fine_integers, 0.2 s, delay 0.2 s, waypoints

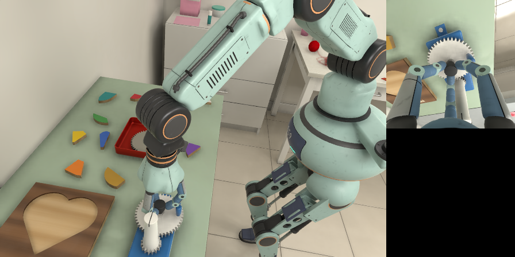R 495 342 71, 1 0 -100, -54 84 0, 22, tips 0 -19 146, 17 9 146, -16 9 146. Base. Camera 470 730 606, -6 -78 -62, -100 1 9
49472,34220,7073,-8738,30075,24,2166,0,-1863,14618,1672,903,14646,-1630,947,14612,0,0,0

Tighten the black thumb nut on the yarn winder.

49480,34185,7170,-1711,31306,87,726,0,-914,14182,337,252,13958,-332,161,13925,-24,-24,1
